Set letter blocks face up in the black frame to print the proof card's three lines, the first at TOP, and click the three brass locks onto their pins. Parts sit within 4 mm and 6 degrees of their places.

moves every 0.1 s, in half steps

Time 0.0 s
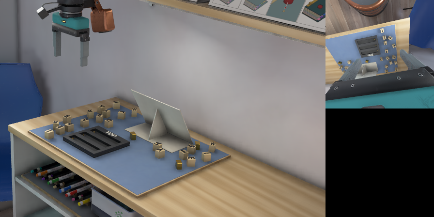C521 R438613624500600500426500568110

R499498499
E505510
E517536
E532569
E544595
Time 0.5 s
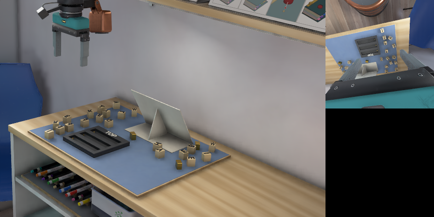C521 R438613625500600500426500568110

E548603
E542590
E527559
hold
hold
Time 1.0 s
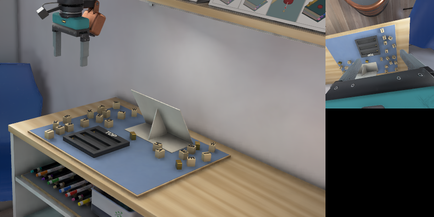C521 R438613625500600500426500568110

hold
hold
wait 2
R496502501500504500460
R490512504500510500460
R483544511500522500460
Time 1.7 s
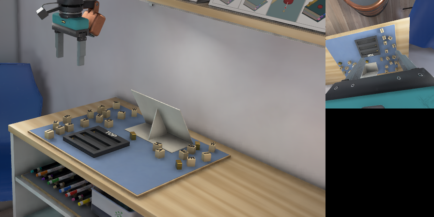C521 R437613625500600500428500569076

R477578516500534500460
R471612527500546500467
R467632532500554500500
R463642535500560500500
R463644536501560498500
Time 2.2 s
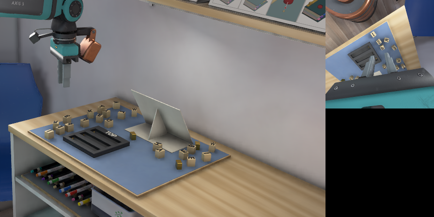C521 R432637631500600499454500589029

R466632532501556498500
R470616527503548499500
R478588518502536501500
R485564511502522500500
R493538507500512500500
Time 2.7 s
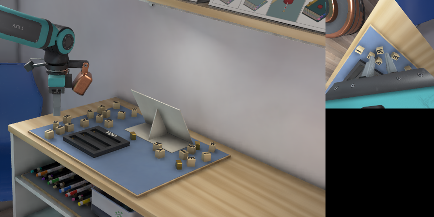C521 R426660636500600500486500599029

R495522503
hold
hold
R500500498
hold
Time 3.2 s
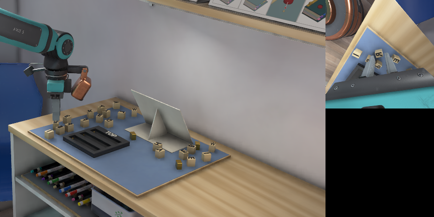C521 R426664637500600500488500599029

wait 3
R498496498
hold
R498494496
hold
hold
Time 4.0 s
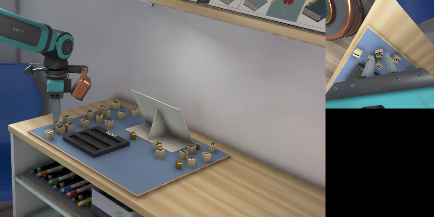C521 R425663636500600500488500599029

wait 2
R500504502
R502510502500502500500
R502518502
R500522500
R498524498
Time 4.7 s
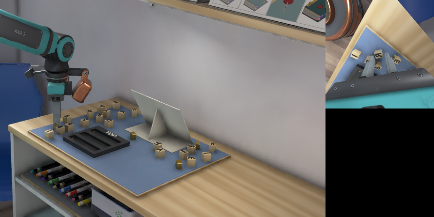C521 R426666637500600500489500599029

R498522498
R500514500
R500508500
hold
hold
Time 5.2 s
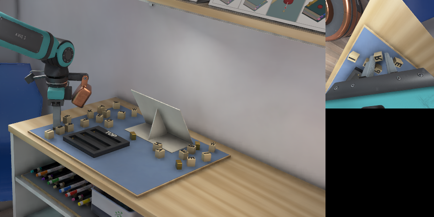C521 R426669637500600500489500599029

R498498498500500500471
hold
hold
hold
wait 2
R500486498
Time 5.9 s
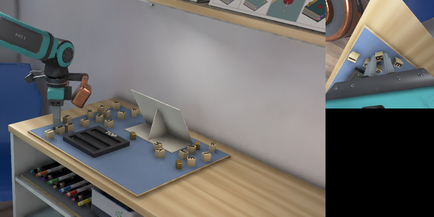C521 R426669637500600500489500599021

R500474498
R500460498
R500452498502498500500
R507452491502486500500
R514460480500470500500
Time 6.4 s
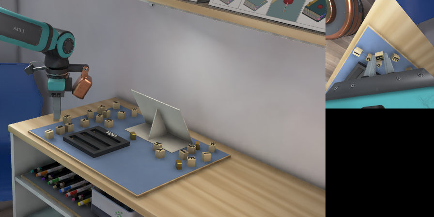C521 R426661636500600500485500599021

R527472465500446500500
R539484454500426500500
R548490445500412500500
R553492439500404500500
R552494437500400500500
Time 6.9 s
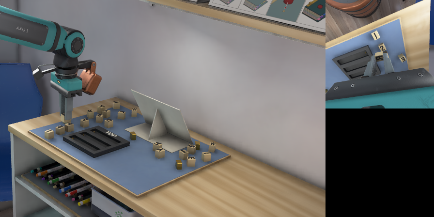C521 R435658626499600500433499574021

R552494437498398499500
R553496436499396499500
R553496436499396498500
R553498436500396500500
R554498437500398500500
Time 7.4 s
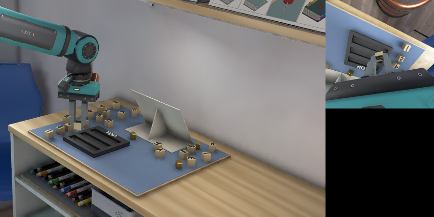C521 R447658613500600500400500507021

R554498438500398500500
R553498438500400500500
R548498443500408500500
R541498450498418499500
R532502462499436497500
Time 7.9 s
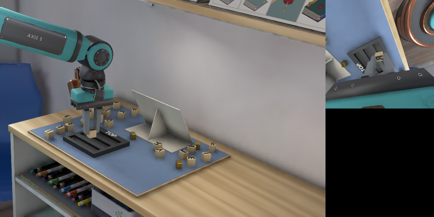C521 R458658601500600500419500442021

R522506473498454499500
R512510484500472500500
R505510491500486500500
hold
R499502499
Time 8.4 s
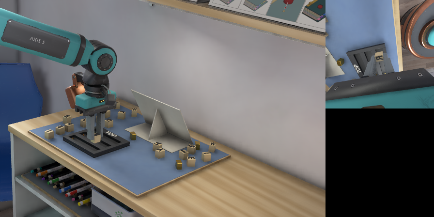C521 R460660598500600500429500429021

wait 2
R499498499
hold
R500504500
R500512503
R500522503
R499526501
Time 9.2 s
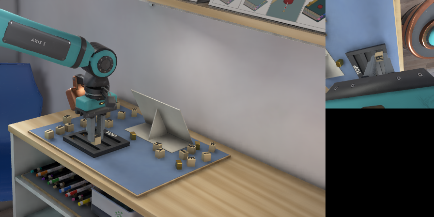C521 R460662598500600500429500429021

R499526499
R499522499
R499520499
R499516499
R501512499
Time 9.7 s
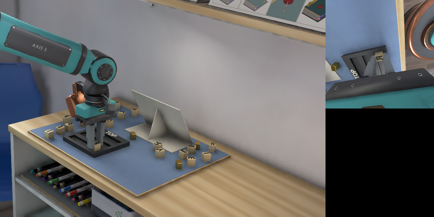C521 R460667598500600500429500429021

hold
hold
R499500499
hold
hold
R499500499500500500510
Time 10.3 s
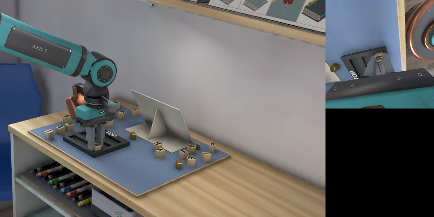C521 R460668598500600500429500429021

R499500499500500500508
hold
hold
hold
hold
R500490500
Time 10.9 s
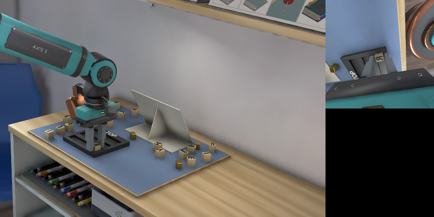C521 R460668598500600500429500429029

R500482500
R499472499
R501468499500502500500
R517464497503514497500
R538464496506530494500
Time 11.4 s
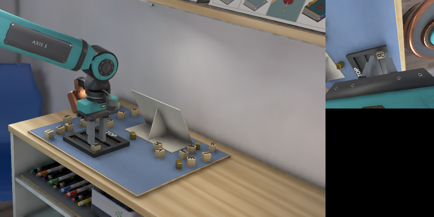C521 R461664598500600500428500431029

R573470493511556491500
R601476490516578490500
R624482487521594491500
R634482485525600491500
R640482486529604492500
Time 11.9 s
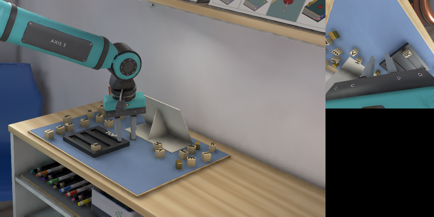C521 R485658596510599511401511487029

R640482486532604494500
R643486486534604498500
R643490487534602498500
R633502499533594499500
R616514516529584500500
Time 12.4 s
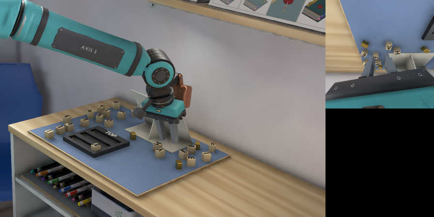C521 R515657594523595522420506560029

R585522530522566500500
R557524536514546498500
R529522528507526498500
R510516516
R502508507501504498500
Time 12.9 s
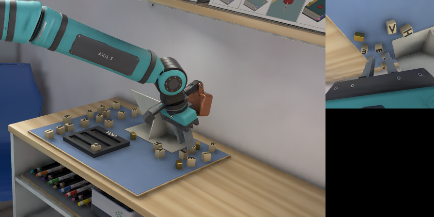C521 R525662600529593523439500579029

hold
hold
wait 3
R496498502
hold
hold
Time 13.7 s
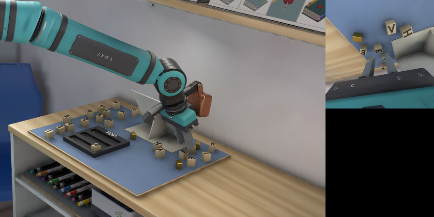C521 R525662600530593523439500579029

hold
R498502499
R498508499
R498518499
R498522499
R496524499
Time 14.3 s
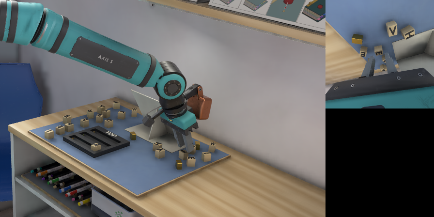C521 R525665600530593523439500579029

R497520500
R497514500
hold
R498502499
hold
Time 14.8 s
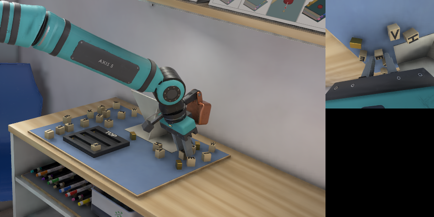C521 R525668600530593523439500579029

R498498499500502500471
R497498500
hold
hold
hold
hold
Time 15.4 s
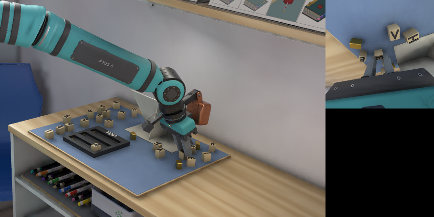C521 R525669600530593523440500580021

R497486500
R497474500
R498458499
R495450496500496500500
R483448485499486502500
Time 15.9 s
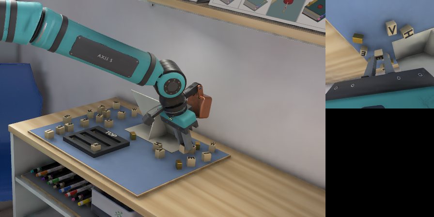C521 R525662600529593523439500579021

R463454473496470505500
R431466469494448505500
R400478475489426507500
R370486494489408506500
R352492509488400507500
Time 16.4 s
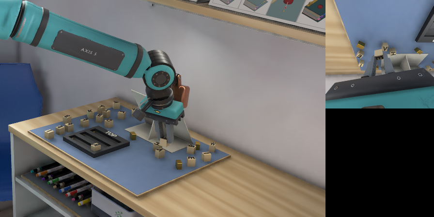C521 R507657595514595527410502543021

R344494519492394507500
R343496521497392508500
R343498520502392508500
R345500521506394508500
R353500521511400507500
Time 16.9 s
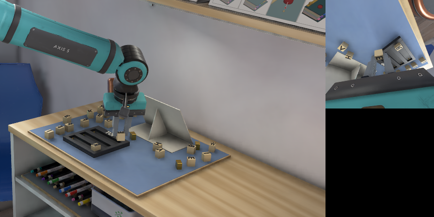C521 R474657600489596527406499466021

R369500519513410507500
R396504514513430506500
R424508510511450504500
R454512505508470503500
R476512503503484503500
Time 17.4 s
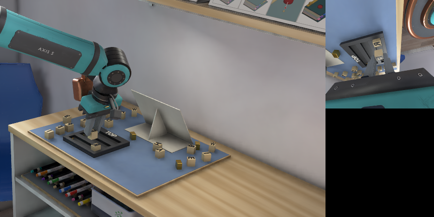C521 R456658602474593527429500430021

hold
hold
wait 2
R499504501
R499512501499500499500
R499520501
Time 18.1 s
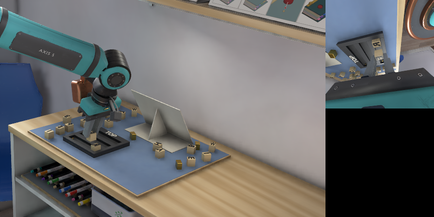C521 R456660603473593526430500429021

R499526499
R499526499
R499524499
R501520499
R501516499
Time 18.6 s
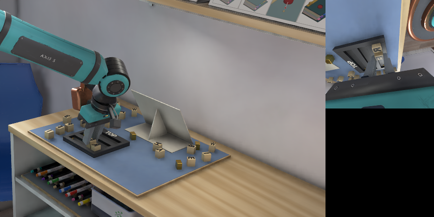C521 R456665603474593526430500429021

R500510497
R500506497
hold
hold
hold
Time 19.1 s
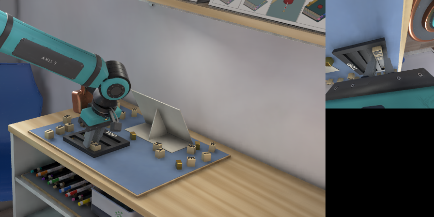C521 R456667602474593526430500429021

R497498500500500500510
R497498500500500500508
hold
hold
R499498499
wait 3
R499490499
R499482499
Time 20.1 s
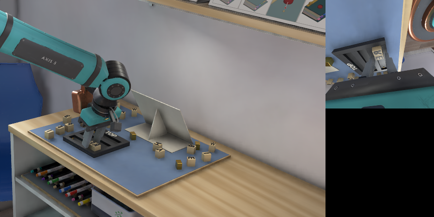C521 R456667602473593526430500429029

R499472499
R503468500
R518466499500500497500
R542468497497502497500
R583478493496504496500
